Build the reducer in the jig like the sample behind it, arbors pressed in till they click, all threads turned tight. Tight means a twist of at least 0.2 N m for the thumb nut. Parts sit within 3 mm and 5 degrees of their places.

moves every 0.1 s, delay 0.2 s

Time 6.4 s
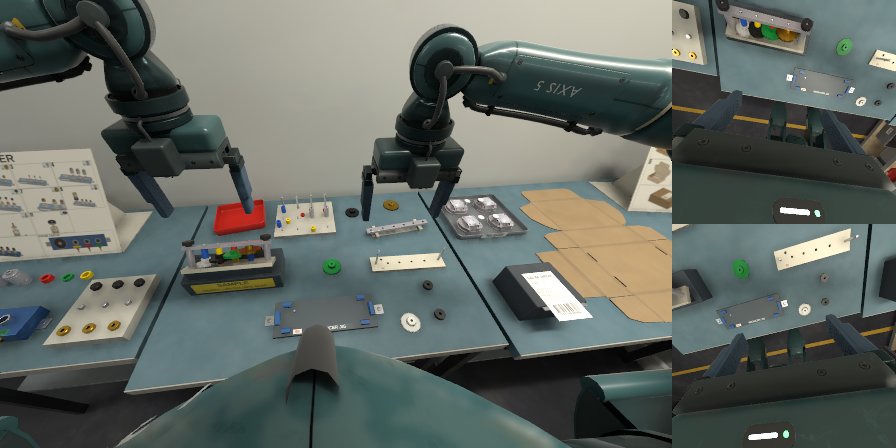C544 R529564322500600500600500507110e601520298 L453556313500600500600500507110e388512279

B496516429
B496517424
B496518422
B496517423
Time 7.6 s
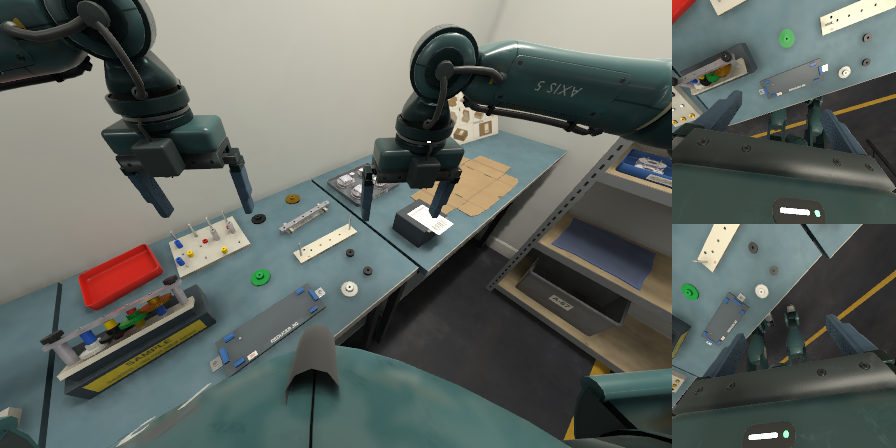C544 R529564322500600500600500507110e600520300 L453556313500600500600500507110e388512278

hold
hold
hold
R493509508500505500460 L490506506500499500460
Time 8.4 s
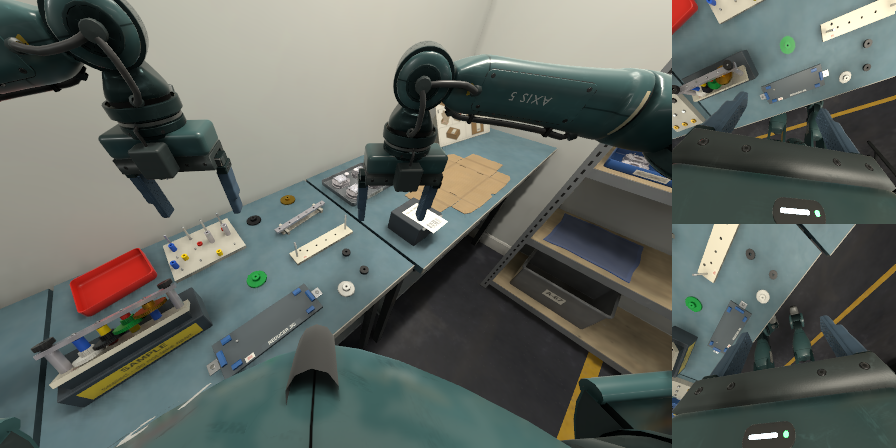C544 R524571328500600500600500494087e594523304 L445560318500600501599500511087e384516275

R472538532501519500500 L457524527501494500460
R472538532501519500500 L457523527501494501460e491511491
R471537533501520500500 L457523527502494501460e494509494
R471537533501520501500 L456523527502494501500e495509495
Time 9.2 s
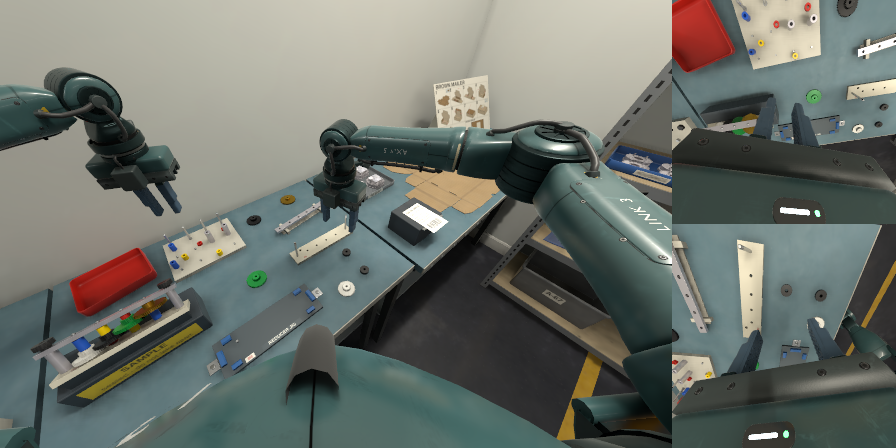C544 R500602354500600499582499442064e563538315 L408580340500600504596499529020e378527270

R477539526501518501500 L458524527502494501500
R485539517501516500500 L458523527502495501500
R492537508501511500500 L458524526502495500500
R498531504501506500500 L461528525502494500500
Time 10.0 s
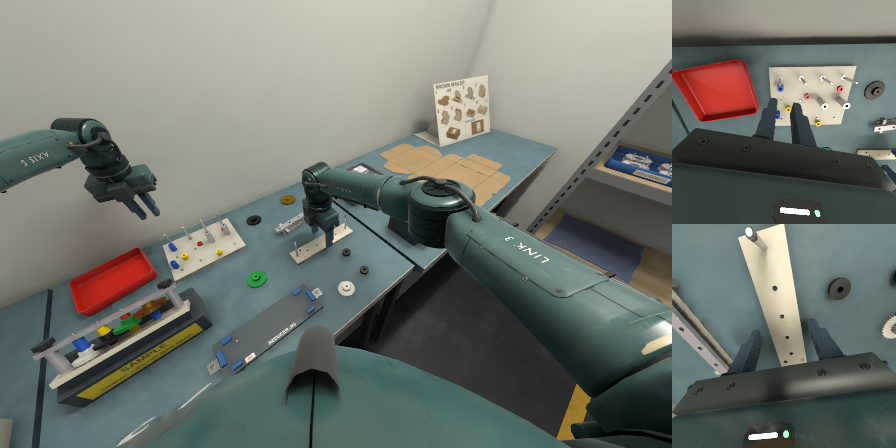C544 R491629365500600500561500421064e539555311 L376604359497600506590500544020e386538282

L501526501
L501513501
hold
hold
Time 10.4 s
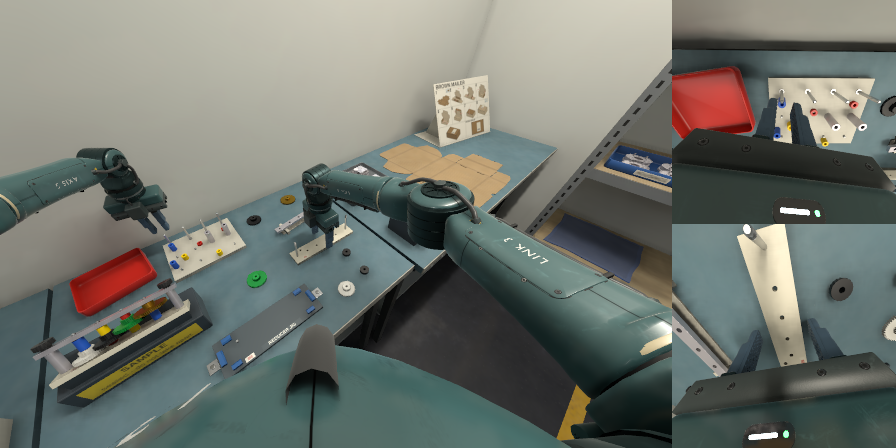C544 R491629365500600500561500421064e539555311 L376615360497600507589500545020e388544284

hold
R501508500
R501515501499501501500
R501514500
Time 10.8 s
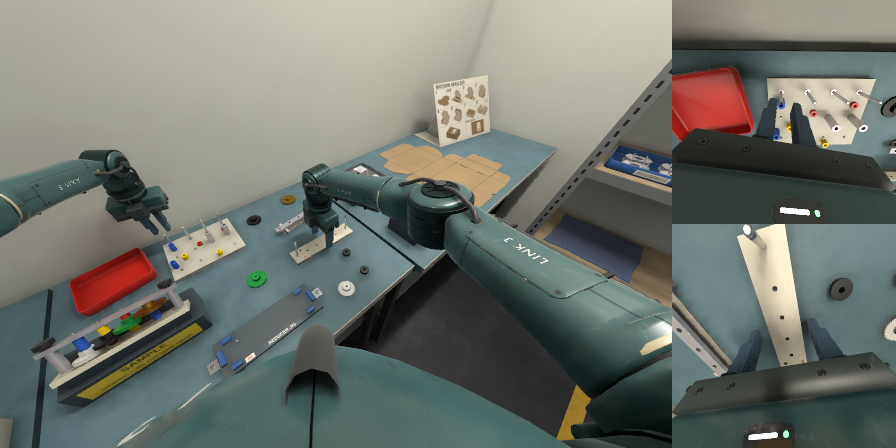C544 R491630366500600500561500421064e539555311 L376615360497600507589500545020e388544284

R500507500
R500503500
hold
hold
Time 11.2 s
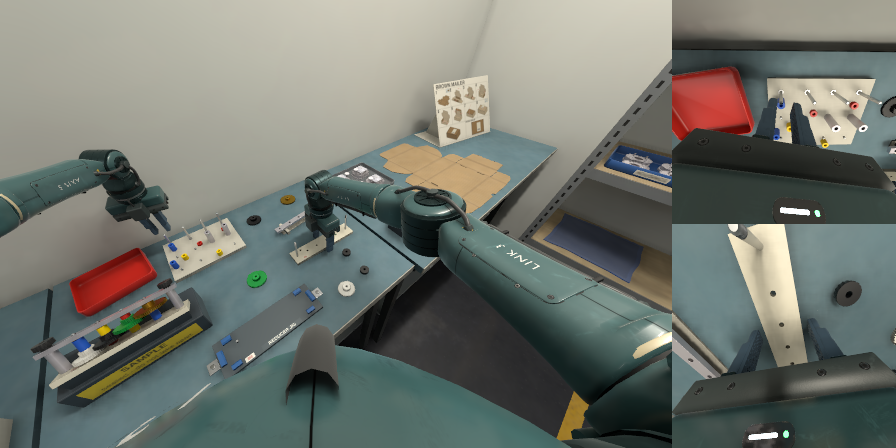C544 R491634366499600499561500421064e536558310 L376615360497600507589500545020e388544284

R500500500500500500460
R500500500500500500460
R500500500500500500460
R500500500500500500460
R500500500500500500490
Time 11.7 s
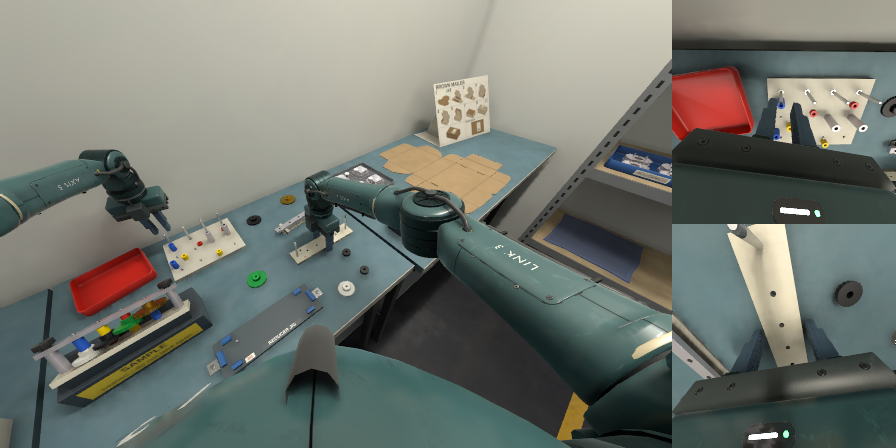C544 R491634366499600499561500421049e536558310 L376615360497600507589500545020e388544284

R500500500500500500490
R500498499500500500490
R499488496
R496476491
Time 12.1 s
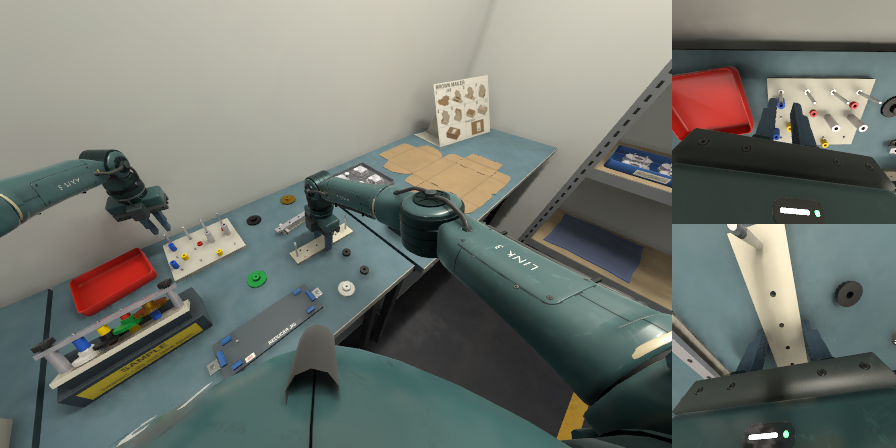C544 R491634365499600499561500421048e537558310 L376615360497600507589500545020e388544283

R489471477
R483474461500499500500
R479479451
R478483449
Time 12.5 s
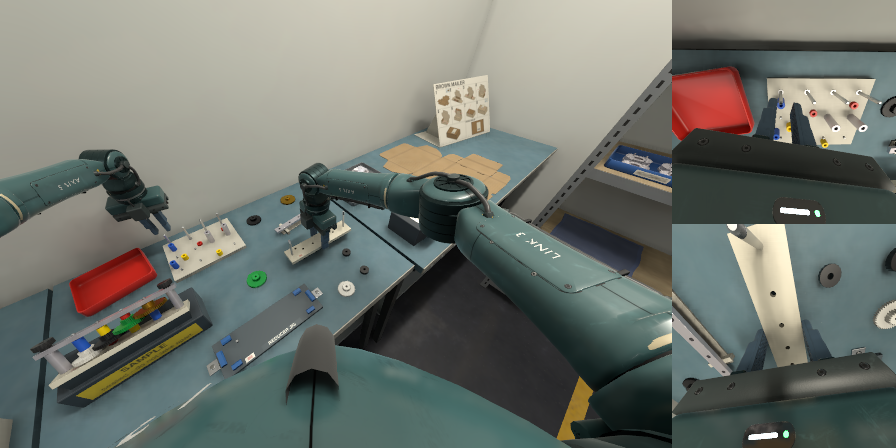C544 R487624356499600500561500421048e546551313 L376615360497600507589500545020e388544283

R478485449e502486502
R478486448499499500500
R477485448
R477485449
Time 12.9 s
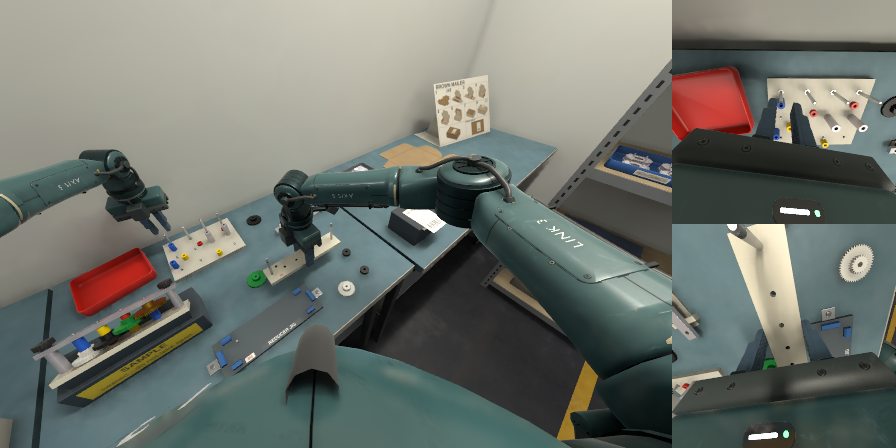C544 R478617335500600500562500421048e548545314 L376615360497600507589500545020e388544283

R477485449
R478488449
R478495450499499500500
R480506455
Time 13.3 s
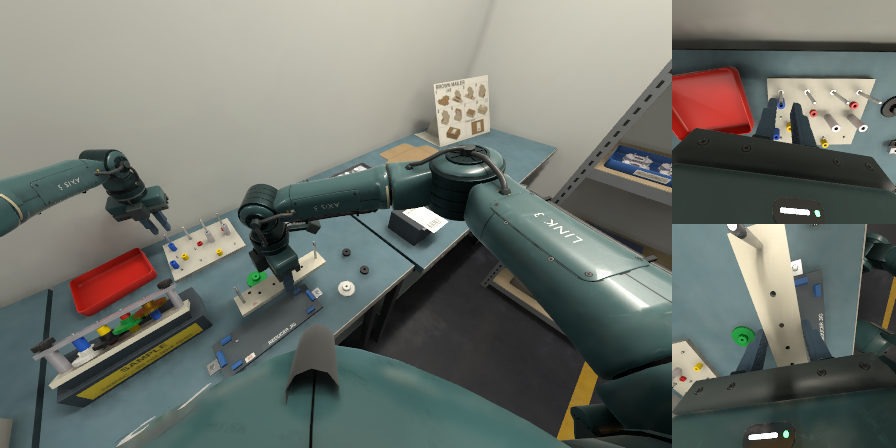C544 R468611314500600500562500422048e542542314 L376615360497600507589500545020e388544284

R488525471500499500500
R495540489
R500538499
R500527501
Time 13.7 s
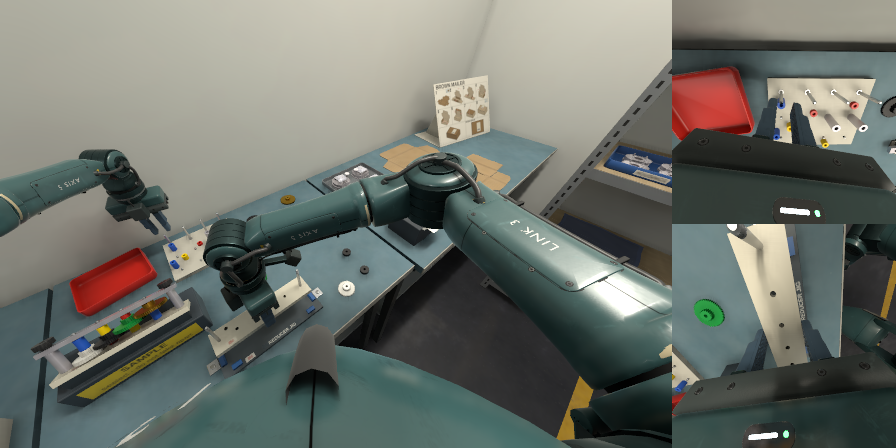C544 R463620301500600500563500422048e535547311 L376615360497600507589500545020e388544284

R500513501
R500504500
hold
hold
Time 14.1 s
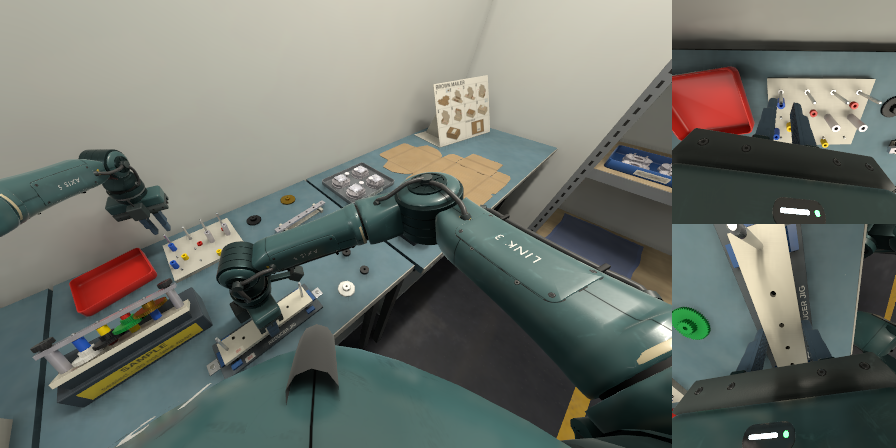C544 R463628302500600500563500422048e534551310 L376615360497600507589500545020e388544283

R500501501
R501503501
R501504501
R501503501
R500503501
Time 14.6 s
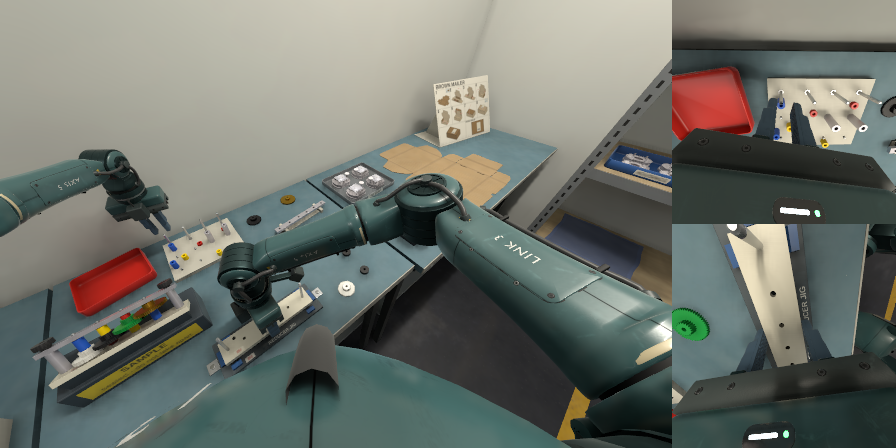C544 R463629302500600500563500422048e534552310 L376615360497600507589500545020e388544283

R500504500
R500504500
R500503500
R500503500
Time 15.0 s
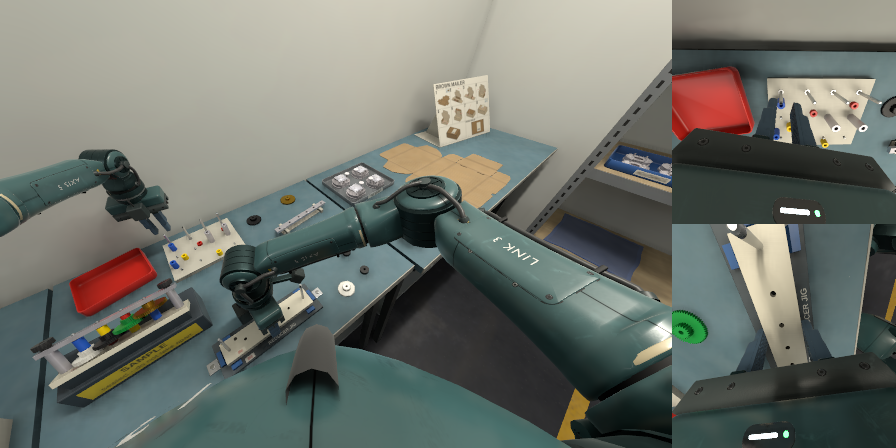C544 R463630302500600500563500422048e534553310 L376615360497600507589500545020e388544283

hold
R500501500
hold
hold
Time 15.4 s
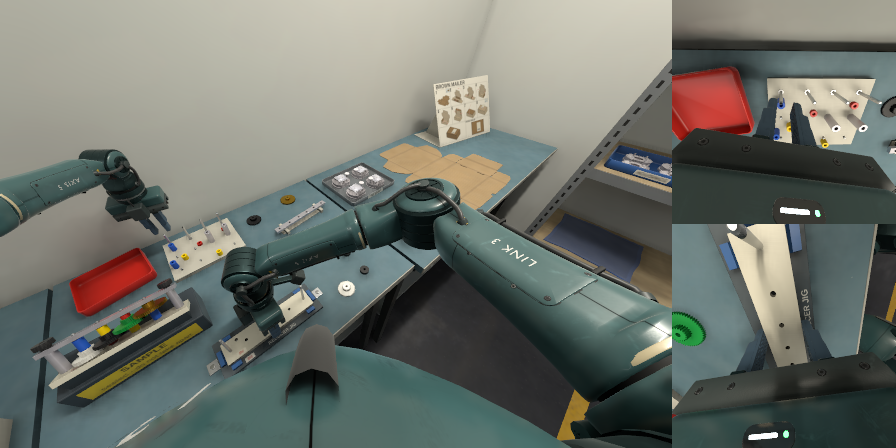C544 R463632302500600500563500422048e534553310 L376615360497600507589500545020e388544283

hold
R500500499500500501510 L499508499500500501500
L498517498
L498521498500500501500
L499519499
L499513500
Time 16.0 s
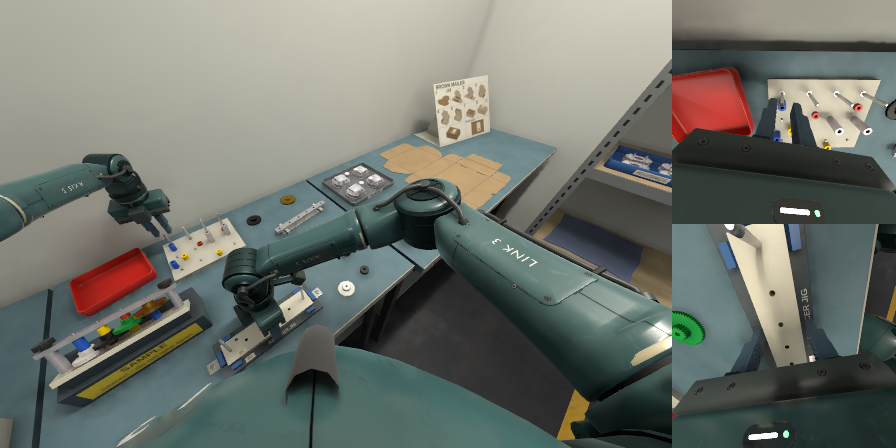C544 R463632302499600500563501422058e534553310 L375620359496600507589500545020e389547284

R500499501 L500508500500500500480
R501491501500497499500
R503482504500493499500
R511476513500487500500
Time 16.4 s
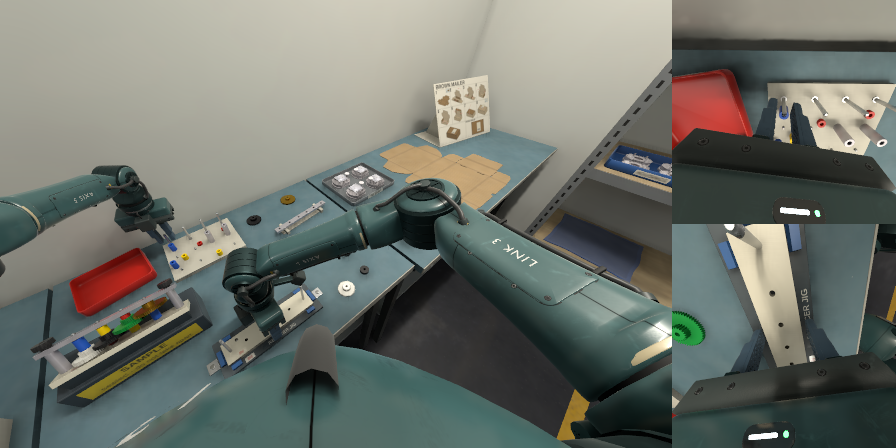C544 R463631302499600500563500423058e534553310 L375625359496600507589501545014e390549284

R520474523500483500500
R529474532500482500500
R533476536500483500500 L500498500
R534477539500483500500 L500489500
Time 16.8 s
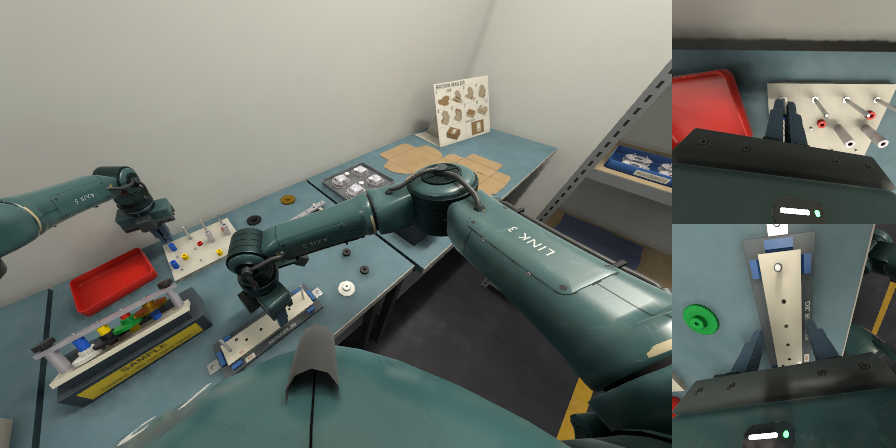C544 R469621309500600500577500436058e543545314 L375625359496600507589501545004e390549284

R534478539500481499500 L500477500e495485499
R535478539500480499500 L503464498500502500500
R535479539500480500500 L509457495499505500500
R535479539500480500500 L525465487499508500500
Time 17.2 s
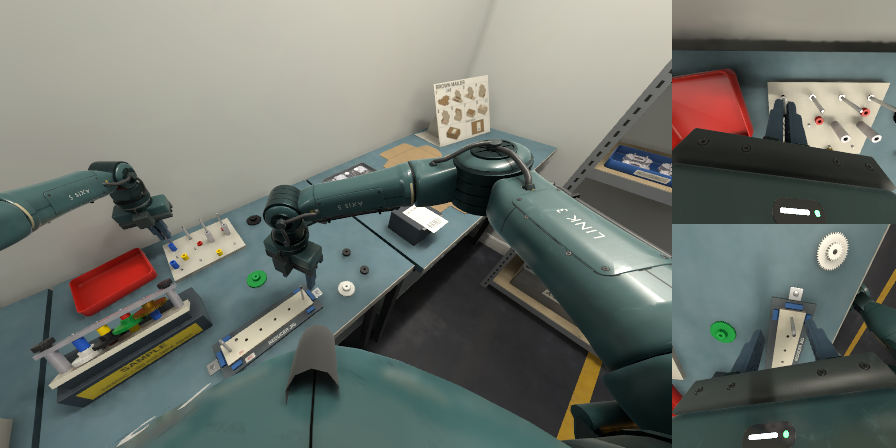C544 R483612324500600500591500459058e557539315 L375619359495600507589501545004e387543283

R534479539500480500500 L540478479500510500500
R534479539500480500500 L549490473500510500500
R534479539500480499500 L551494473499510499500
R534479539501480499500 L552497473499510499500
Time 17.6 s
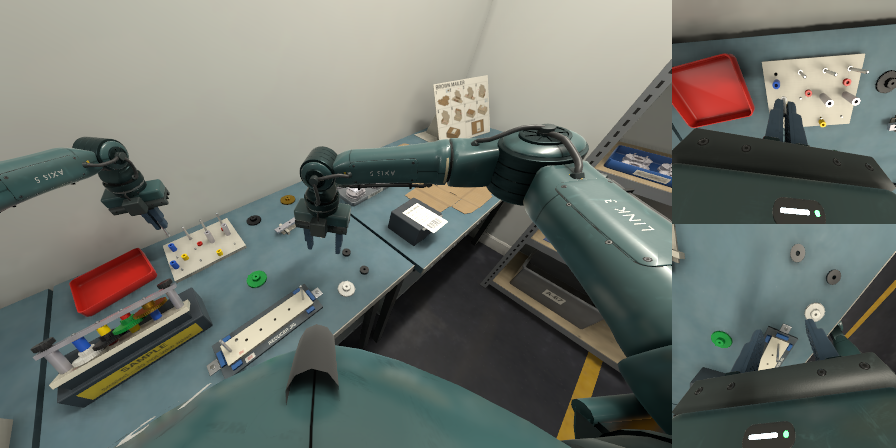C544 R498603341499600499599501486058e568535315 L387606353496600508594501534004e380537275

R534478539501480500500 L552497473500510500500
R535479538500480500500 L552497473500510500500
R533479537500480500500 L552496473499510500500e501494501
R528483532501484500500 L552497474499510499500e505494507
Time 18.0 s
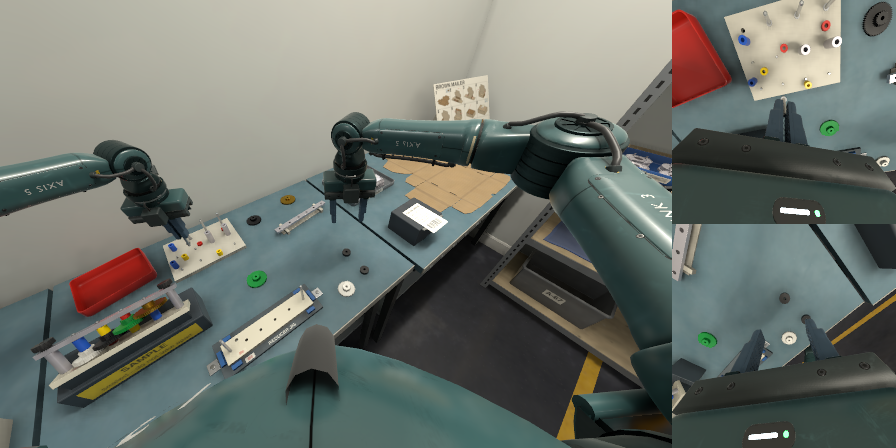C544 R512594357499600499599501514058e573533314 L409604342497600508598501520004e378535271

R520487523501488499500 L552497474499511499500
R511494512500493499500 L552497473499511500500
R503498504 L551497473500510500500
L551497473500510500500
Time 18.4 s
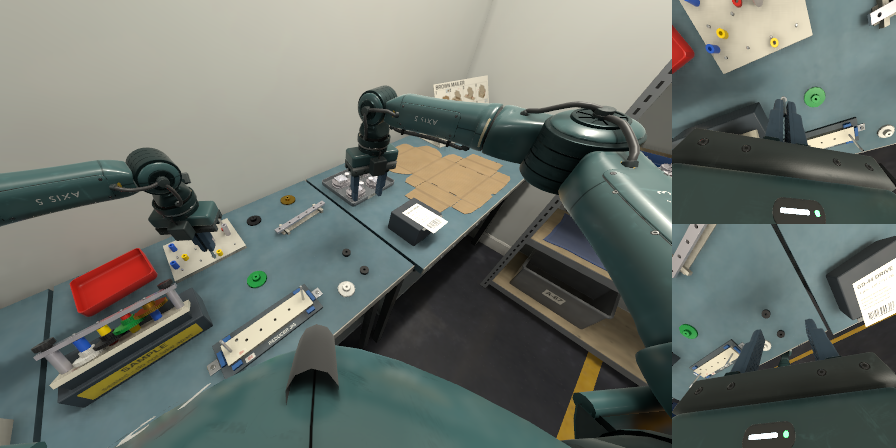C544 R523587368500600500594500535058e573531314 L431603331499600508600501505004e380534275

L552497473500510499500
L552497473499510499500e524495525
L551498474499510500500
L549505475500511500500
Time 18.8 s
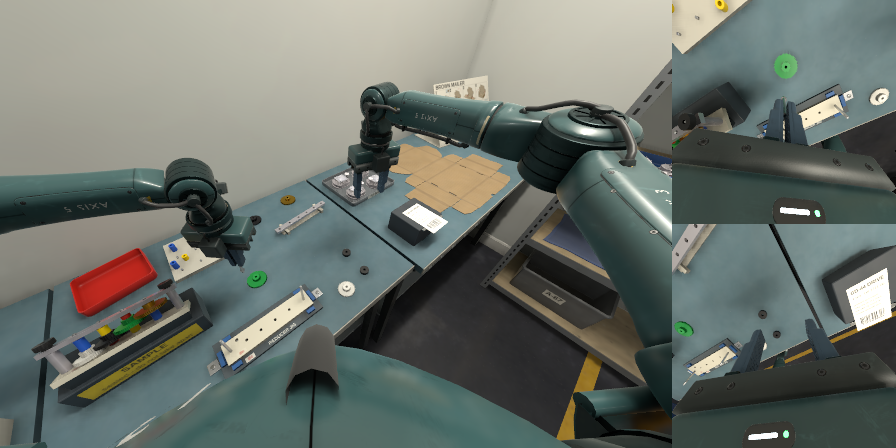C544 R523587369500600499593500536058e573531314 L452601320500600508600501491004e388533283

L544515478500512499500
L527531486500508499500
L510543495500504499500
L500540500
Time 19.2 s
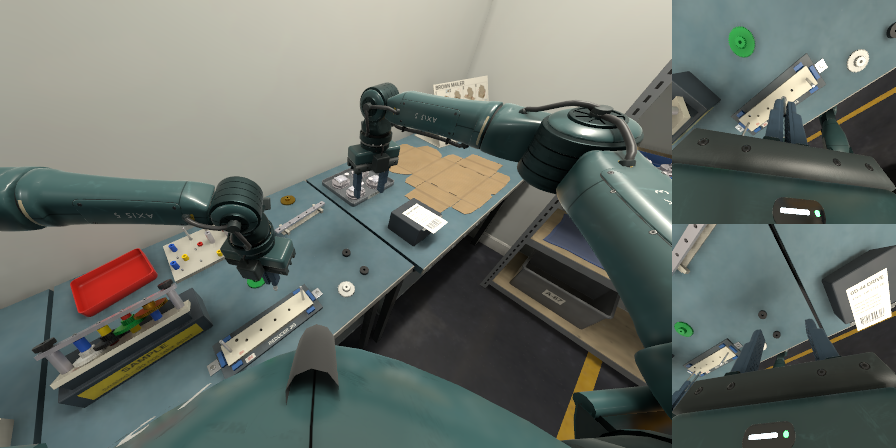C544 R523587369500600499593500536058e573531314 L471605310501600508597501475004e399536293

L499527501500500500500
L500513500
L500505500
hold
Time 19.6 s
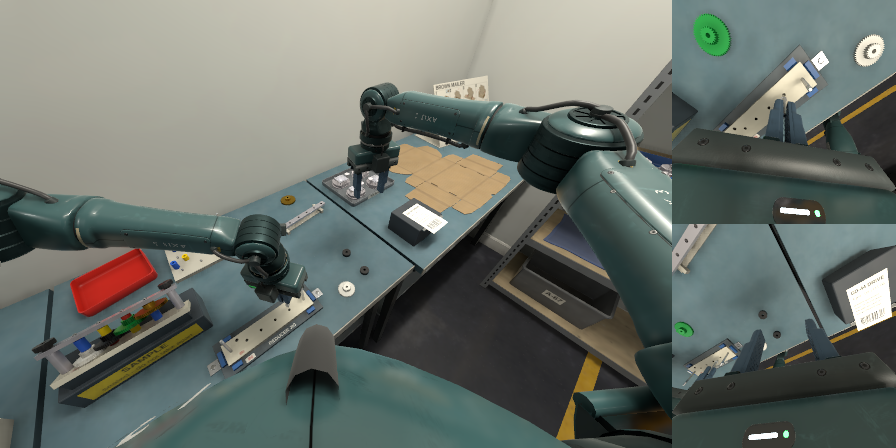C544 R523587369500600499593500536058e573531314 L472620310502600507596500474004e401543294

hold
L500502499
L500504499500501499500
L500505499500507499500
